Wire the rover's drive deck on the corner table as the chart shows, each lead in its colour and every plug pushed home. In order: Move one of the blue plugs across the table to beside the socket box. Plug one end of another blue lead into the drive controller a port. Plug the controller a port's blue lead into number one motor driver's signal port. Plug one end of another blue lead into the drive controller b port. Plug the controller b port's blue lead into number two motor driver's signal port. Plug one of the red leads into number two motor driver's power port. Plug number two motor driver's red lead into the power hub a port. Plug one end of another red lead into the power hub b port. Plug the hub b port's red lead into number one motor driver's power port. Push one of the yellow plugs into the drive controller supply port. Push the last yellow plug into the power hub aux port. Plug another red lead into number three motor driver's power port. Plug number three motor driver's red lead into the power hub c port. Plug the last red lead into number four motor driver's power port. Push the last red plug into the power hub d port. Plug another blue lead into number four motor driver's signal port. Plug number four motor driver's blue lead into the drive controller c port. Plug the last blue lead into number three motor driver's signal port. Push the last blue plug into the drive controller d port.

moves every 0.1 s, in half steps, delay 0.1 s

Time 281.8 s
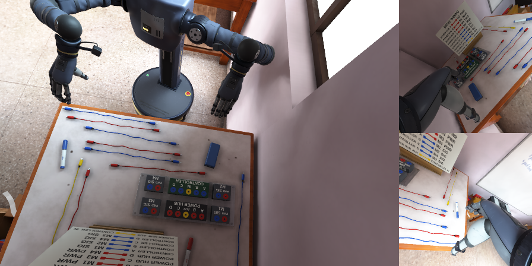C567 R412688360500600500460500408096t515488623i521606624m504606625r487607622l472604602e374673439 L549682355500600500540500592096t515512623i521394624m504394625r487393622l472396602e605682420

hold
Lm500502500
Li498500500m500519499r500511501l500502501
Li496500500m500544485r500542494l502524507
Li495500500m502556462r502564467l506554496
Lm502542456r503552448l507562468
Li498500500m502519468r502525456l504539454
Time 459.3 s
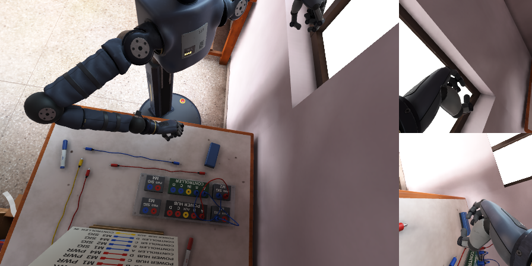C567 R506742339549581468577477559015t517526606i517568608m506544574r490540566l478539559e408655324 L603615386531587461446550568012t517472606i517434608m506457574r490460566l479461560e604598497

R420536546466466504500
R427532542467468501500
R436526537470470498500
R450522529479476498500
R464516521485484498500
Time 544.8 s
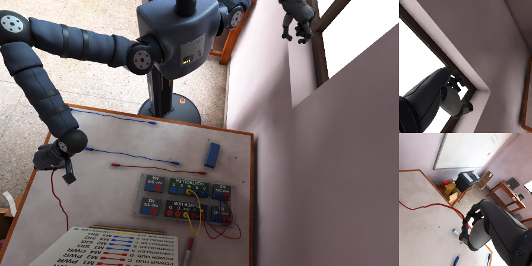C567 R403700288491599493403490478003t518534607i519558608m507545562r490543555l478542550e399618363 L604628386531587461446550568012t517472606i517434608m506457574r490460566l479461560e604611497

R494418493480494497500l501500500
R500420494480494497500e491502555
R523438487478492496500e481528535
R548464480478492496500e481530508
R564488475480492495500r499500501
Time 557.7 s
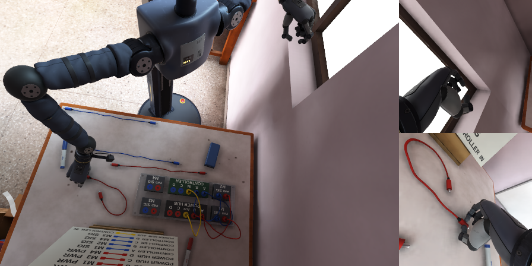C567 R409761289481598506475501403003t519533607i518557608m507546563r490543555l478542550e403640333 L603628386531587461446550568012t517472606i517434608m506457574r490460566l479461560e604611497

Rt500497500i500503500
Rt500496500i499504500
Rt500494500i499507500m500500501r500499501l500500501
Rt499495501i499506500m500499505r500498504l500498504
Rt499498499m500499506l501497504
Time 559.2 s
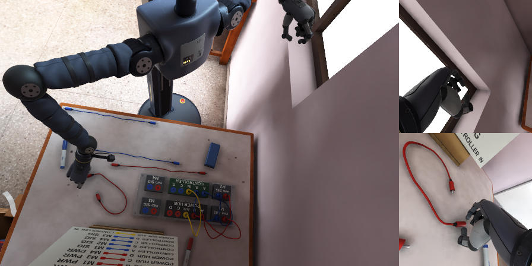C567 R409759289477597506476500403012t517528607i517566608m507544574r490541565l479540558e403639333 L603628386531587461446550568012t517472606i517434608m506457574r490460566l479461560e604611497

R510474497511500547500
R512480499515500552500
R512486499515500550500
R510490499512500540500
R506492500507500531500
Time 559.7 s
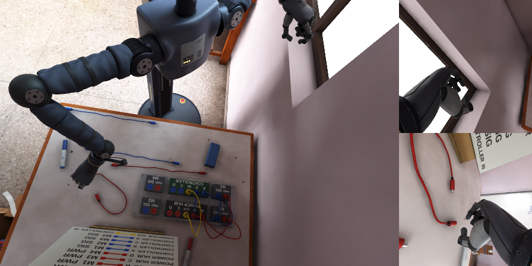C567 R410752289438577516476500403012t517528607i517566608m507544574r490541566l478540559e405649328 L603628386531587461446550568012t517472606i517434608m506457574r490460566l479461560e604611497

R502496499503500518500
hold
R500500500
hold
R504500493t499495500i499505500
R519498472
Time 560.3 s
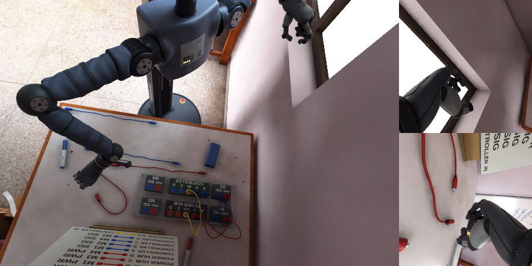C567 R410751289430570517476500403013t517528607i517566608m507544574r490541566l478540559e405653327 L603628386531587461446550568012t517472606i517434608m506457574r490460566l479461560e604611497

R534498446
R548500421
R555500411500498500500
R550498421
R536498444
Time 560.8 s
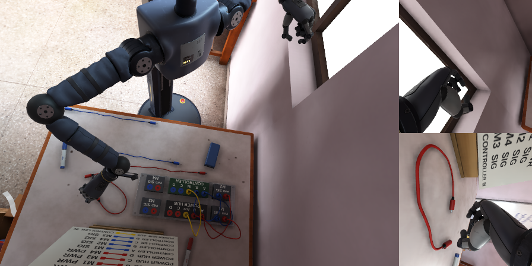C567 R421750272430570517476501403020t516523607i517571608m507544574r490541566l478540559e408668324 L603628386531587461446550568012t517472606i517434608m506457574r490460566l479461560e604611497

R519498472
hold
hold
hold
R498520501500498500500
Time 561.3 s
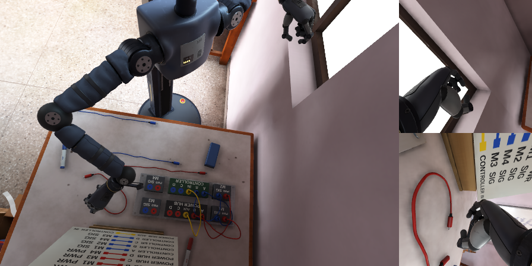C567 R425750266430570517477500403020t516523607i517571608m507544574r490541566l478540559e409671323 L603628386531587461446550568012t517472606i517434608m506457574r490460566l479461560e604611497

R496540501
R496546501
R498538501
R500530500498498501500
R500520500
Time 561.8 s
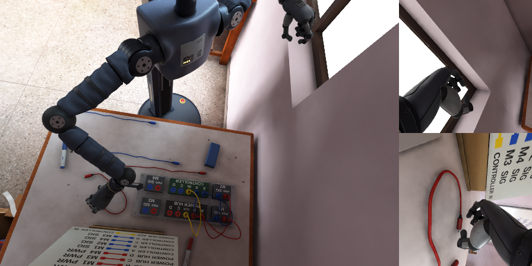C567 R424759266430570516477500403020t516523607i517571608m507544574r490541566l478540559e411678323 L603628386531587461446550568012t517472606i517434608m506457574r490460566l479461560e604611497

R500514500
R500510500
hold
Rt501500500
hold
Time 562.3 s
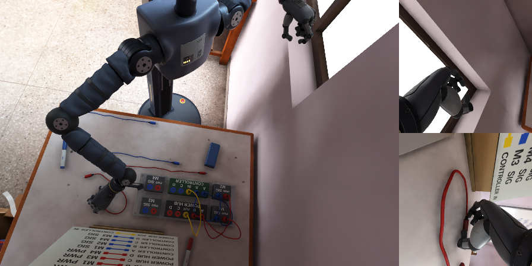C567 R424762266430569515478499402020t516523606i517571608m507544574r490541566l478540559e412679323 L603628386531587461446550568012t517472606i517434608m506457574r490460566l479461560e604611497

hold
R500504500t502505500i501495500
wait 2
Ri501495500
R500506500i501495500
Rt501502500
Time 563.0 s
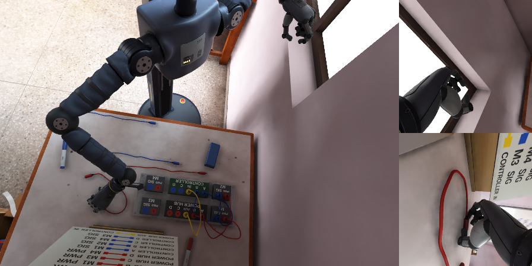C567 R424762266430569515478499402013t517527606i517567608m507544574r490541566l478540559e412679323 L604628386531587461446550568012t517472606i517434608m506457574r490460566l479461560e604611497

R501506502502500499500t501503500i501495500
Rt501504500
Ri500495500
Rt500503500i500495500
Rt500503500i500495500
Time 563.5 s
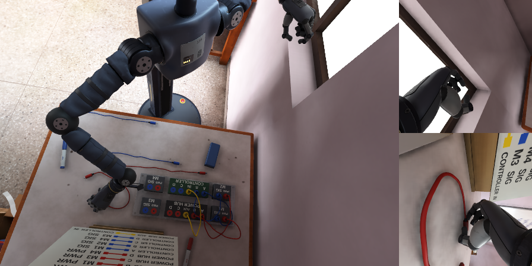C567 R424762266430569515478499402007t517531606i518561608m507544574r490541566l478540559e412679323 L604628386531587461446550568012t517472606i517434608m506457574r490460566l479461560e604611497

Ri501495500
Rt500501500i500499500
Rt501505497i501494497m500500499r500500499l501500499
R501506504t502512494i503488493m500500497r500500497l501500498
R501494504t503516491i504483490
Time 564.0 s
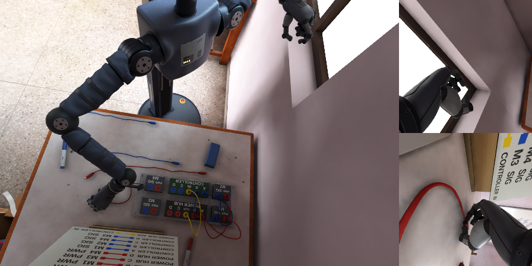C567 R424762266430569515478499402003t517534606i518559607m507544573r490541565l479540559e412679323 L604628386531587461446550568012t517472606i517434608m506457574r490460566l479461560e604611497

R502478501501500498500i503484491m500500497r500500497l501500497
R504460499498500492500m500500497r500500497
R508448498493500483500t501512494i502489495m500500497l500500498
R515440496489500468500t500508495i501493497m500500497r500500497l500500498
R523434493487500454500m500500497l500500498
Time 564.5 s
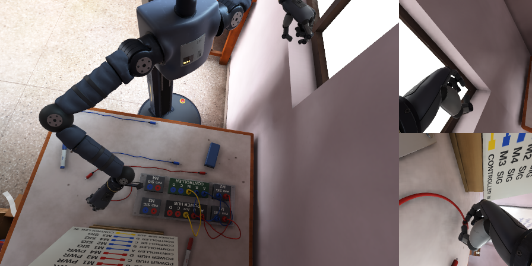C567 R425753266436576513478498402003t518533607i518558608m507544568r490541561l479540555e408667324 L603628386531587461446550568012t517472606i517434608m506457574r490460566l479461560e604611497

R530428489489498449500t500509495i501492496m500500497r500501497l500501498
R538426489498498449500t501511494i502490495m500500497r500501497l500501498
R546426485509498454500t501513493i502488494m500500497l500501498
R553430481521498458500t502515491i503487492m500501498r500501498
R556436477530496466500t501517490i503485491m500501498l500501499
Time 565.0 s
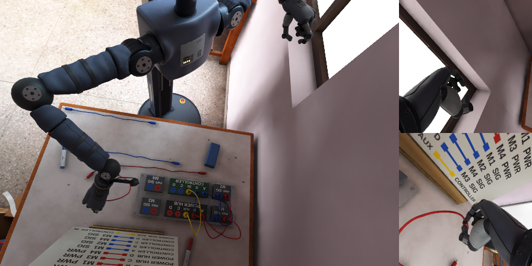C567 R437735263474596512480507402003t518533607i518558608m507544564r490541557l478541552e404645330 L603628386531587461446550568012t517472606i517434608m506457574r490460566l479461560e604611497

R558444477533496472500t501516490i503486491r500501499
R564452477536498475500t501514492i503488493r500501499
R575456478536500475500t501509495i501492496l500501499
R590466480533502472500i499492495
R603478481528504469500t503509495i496491494e567612445
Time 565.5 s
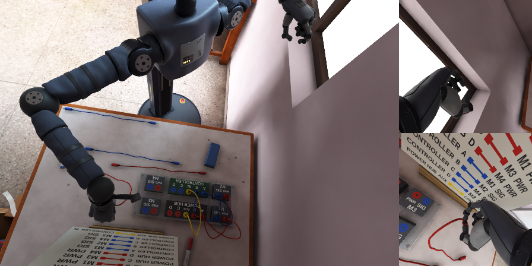C567 R455721258499591541487540409001t516535605i522558608m507545562r490543556l478542550e410665322 L603628386531587461446550568012t517472606i517434608m506457574r490460566l479461560e604611497

R607496481515504466500t504512494i501488493l501500500
R604512484500506465500t503511494i502488493
R581526491487506464500t502508495i500491495
R557532496479504462500t502507496
R537534500473502464500t503510495i499490494
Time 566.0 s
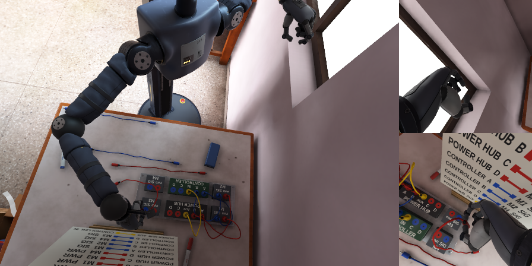C567 R482723254529585544499547412002t517534606i520558608m507545562r490543555l478542550e416677318 L604628386531587461446550568012t517472606i517434608m506457574r490460566l479461560e604611497

R527536500471500465500t503512494i501488493
R521536500471496465500t503514492i502486492
R515536502469492465500t502516490i503485491
R509536504470488467500t502518489i503484490
R507536502472488467500
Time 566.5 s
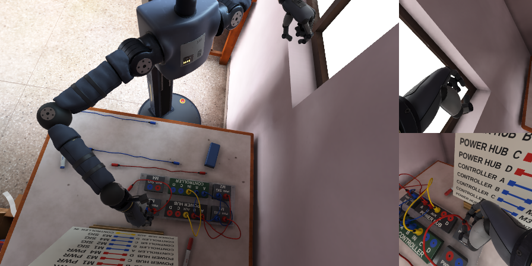C567 R489732253554580525514521403002t519534606i519557608m507545562r490543555l478542550e408669324 L604628386531587461446550568012t517472606i517434608m506457574r490460566l479461560e604611497

R501538498475488470500
R499542496481490476500
R499540498488494487500e501564518
R500536500e505546511
R500520500498500499500t501514492i503488493e504522505
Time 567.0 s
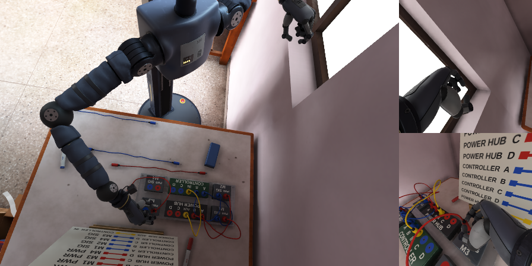C567 R490741252567572517524501403002t519534606i518558608m507545562r490543555l478542550e407679328 L603628386531587461446550568012t517472606i517434608m506457574r490460566l479461560e604611497

R501508502t500509495i501492496r499501499
Rt500508496i500493496r499501500
Rt501507496
hold
hold
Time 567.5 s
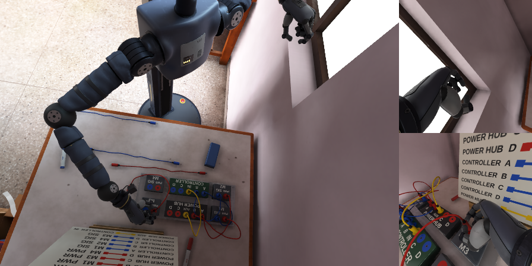C567 R490744252568571517524500403002t518534606i518558608m507545562r490543555l478542550e408682328 L603628386531587461446550568012t517472606i517434608m506457574r490460566l479461560e604611497

hold
R502508499503500495500
R502516499504500491500
R500520500504500491500
R498518501
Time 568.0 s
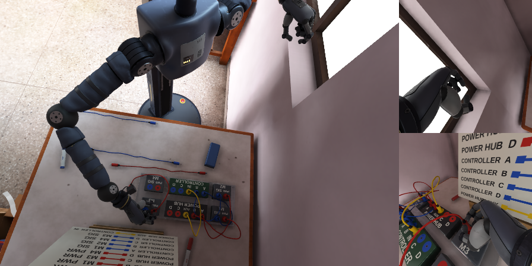C567 R491746252571568518524500403002t518534606i518558608m507545562r490543556l478542550e409688330 L603628386531587461446550568012t517472606i517434608m506457574r490460566l479461560e604611497

hold
R501506502t500508496i501492496
Rt500510495i502490495
Rt500512494i502488494
Rt501514492i503487492
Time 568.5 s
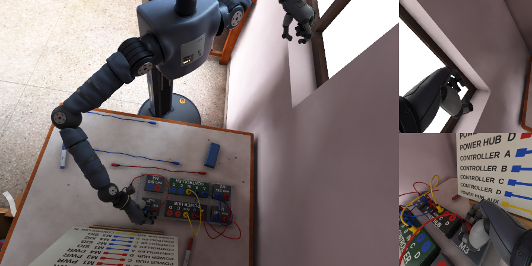C567 R491747252572567518524500403002t519534606i518558608m507545562r490543556l478542550e409690330 L604628386531587461446550568012t517472606i517434608m506457574r490460566l479461560e604611497

Rt501517490i503485490
R494506500i504484490
R492508500
R494512500
R496516501
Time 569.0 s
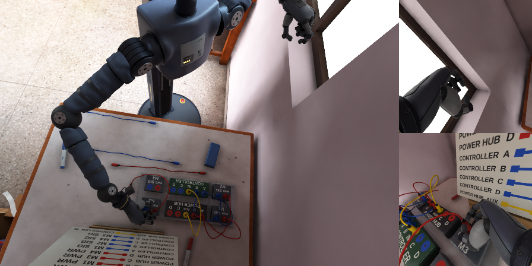C567 R490747252572567518524500403002t519534606i518558608m507545562r490543556l478542550e410690331 L604628386531587461446550568012t517472606i517434608m506457574r490460566l479461560e604611497

R498518499
R496518499
R494518502
R492518502
R493520506
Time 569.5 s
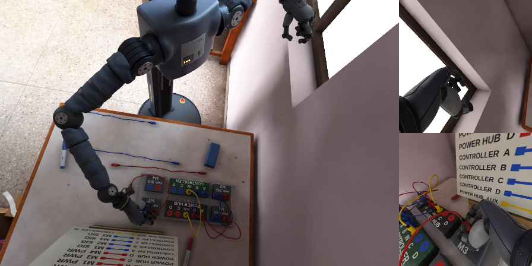C567 R491748252572567518524500403002t521535605i518557607m507545562r490543556l478542550e410691331 L604628386531587461446550567012t517472606i517434608m506457574r490460566l479461560e604611497

R495520506
R497520503
R498518501t497516491i504484489
R494518502
hold
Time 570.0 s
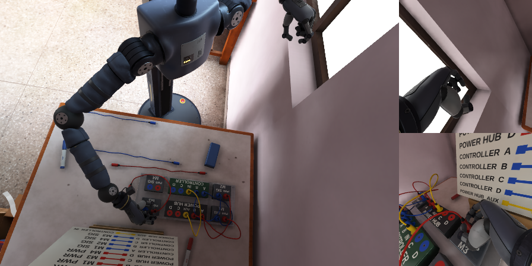C567 R491749252572567518524500403001t522535605i518557607m507545562r490543556l478542550e410692331 L604628386531587461446550567012t517472606i517434608m506457574r490460566l479461560e604611497

hold
hold
R496508501
R500500500t496515492
R502498501
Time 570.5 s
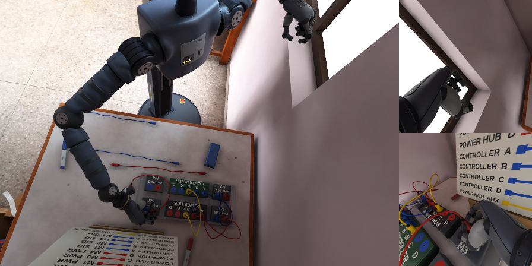C567 R491748252572567518524500403001t522535605i518557607m507545562r490543556l478542550e410691331 L604628386531587461446550567012t517472606i517434608m506457574r490460566l479461560e604611497

R503496503
Rt497514492i503485490
Rt497509495i502488493
R502500499t498505497i502492495
Rt500505498
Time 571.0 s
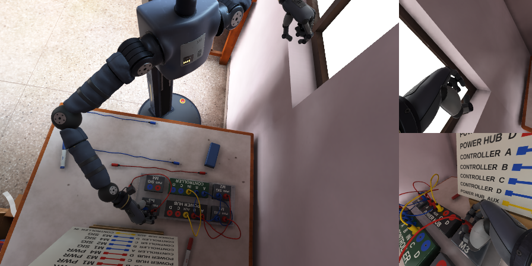C567 R491748253572567518524500403001t516535605i518558608m507545562r490543556l478542550e410690330 L604628386531587461446550568012t517472606i517434608m506457574r490460566l479461560e604611497

Ri502491495
R500500500
hold
R504498501
R509498504
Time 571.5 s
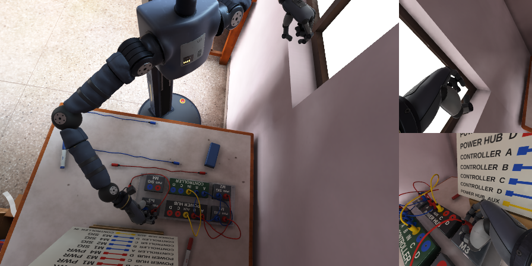C567 R492748253572567518524500403002t515535605i519558608m507545562r490543556l478542550e410690330 L603628386531587461446550568012t517472606i517434608m506457574r490460566l479461560e604611497

R514498504
R514500504
R513500502
R509500504
hold
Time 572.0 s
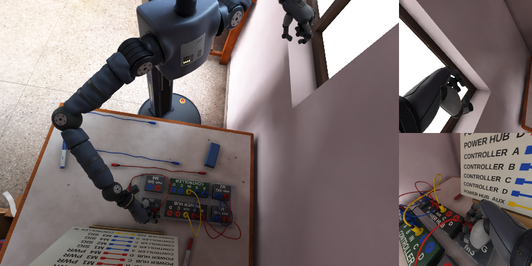C567 R495748254572567518524500403002t515535605i519558608m507545562r490543556l478542550e410689329 L603628386531587461446550568012t517472606i517434608m506457574r490460566l479461560e604611497

Rt502505498
R500500500
hold
hold
hold
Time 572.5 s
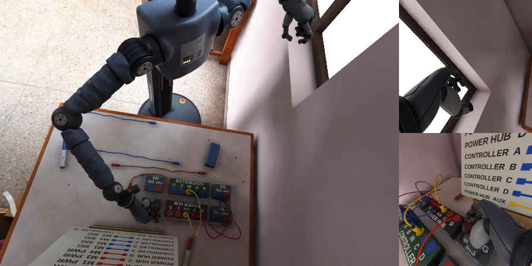C567 R495748254572567518524500403002t516535605i519558608m507545562r490543556l478542550e410689329 L603628386531587461446550568012t517472606i517434608m506457574r490460566l479461560e604611497

R500502500
hold
R498502499
hold
R496504499
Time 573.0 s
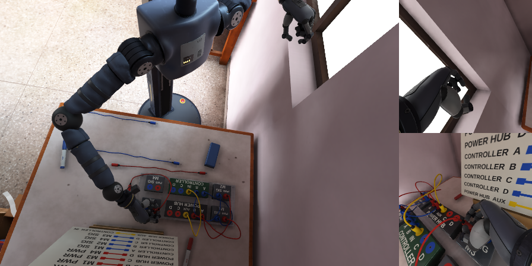C567 R495748254572567518524500403002t517534606i519558608m507545562r490543556l478542550e410690329 L604628386531587461446550568012t517472606i517434608m506457574r490460566l479461560e604611497

R494504500t501507497i501491494
R493504498t501509497i502489493
R493502498t501511495i502487491
R496500499t501506498i502491495
R496500499t500507497i499492495
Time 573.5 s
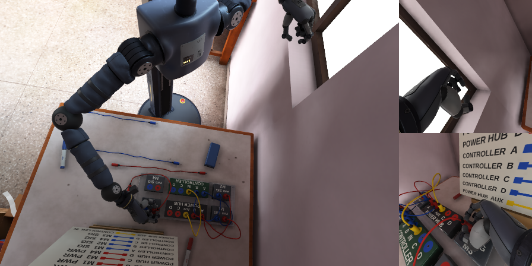C567 R493748253572567518524501403002t518534606i523556607m507545562r490543556l478542550e410690330 L603628386531587461446550568012t517472606i517434608m506457574r490460566l479461560e604611497

Rt501510496i498491494
Rt501507497i500492495
Rt502508496i502490493
Rt502510495i503488492
Rt502513494i503486491
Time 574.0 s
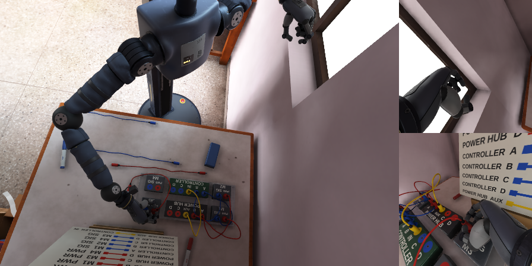C567 R493748253572567518524500403002t517534606i518558608m507545562r490543556l478542550e410690330 L604628386531587461446550568012t517472606i517434608m506457574r490460566l479461560e604611497

R498500499t502515493i504485490
R494500500t502516491i504483488
R491500498
R491502498
R491502496
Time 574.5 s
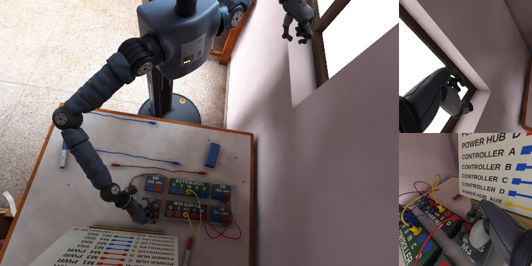C567 R493748253572567518525500403002t518534606i519558608m507545562r490543556l478542550e410690330 L604628386531587461446550568012t517472606i517434608m506457574r490460566l479461560e604611497

R489502497
hold
hold
hold
hold
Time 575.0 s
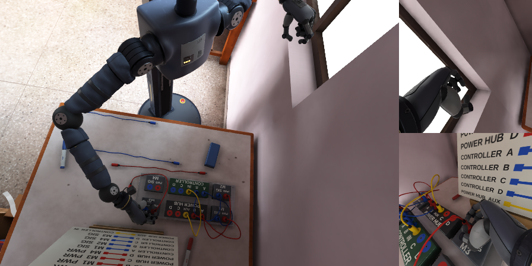C567 R492748252572567518525500403002t518534606i519558608m507545562r490543556l478542550e410691330 L604628386531587461446550568012t517472606i517434608m506457574r490460566l479461560e604611497

hold
hold
hold
hold
R493502498
R491502498
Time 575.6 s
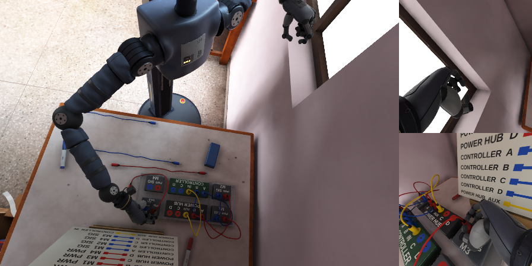C567 R492748252572567518524500403002t518534606i519558608m507545562r490543556l478542550e410691330 L604628386531587461446550568012t517472606i517434608m506457574r490460566l479461560e604611497

R489504499
hold
R494506500
R494508500
R496510499
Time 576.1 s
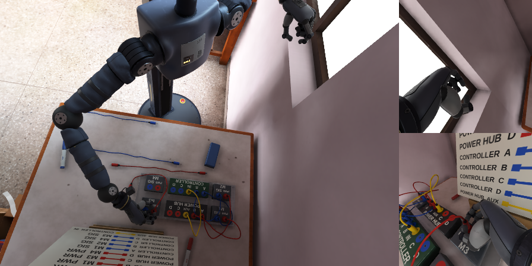C567 R491748252572567518524500403002t518534606i519558608m507545562r490543556l478542550e410691331 L604628386531587461446550568012t517472606i517434608m506457574r490460566l479461560e604611497

R496512499
R494512500
R494512502
R495512504e498496499
R495514504
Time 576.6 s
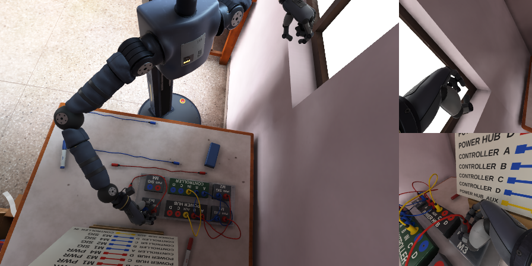C567 R491749252572567518524500403002t519534606i519557607m507545562r490543556l478542550e410692331 L604628386531587461446550568012t517472606i517434608m506457574r490460566l479461560e604611497

R499514502
hold
hold
R496514501
hold
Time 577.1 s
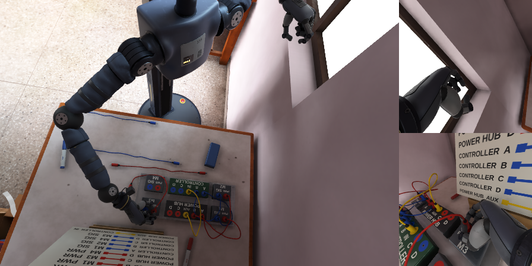C567 R491749252572567518524500403002t520534606i519557607m507545562r490543556l478542550e410692330 L604628386531587461446550568012t517472606i517434608m506457574r490460566l479461560e604611497

hold
hold
hold
R498506501t499513494i503487492
R500504500t500504498i501495498
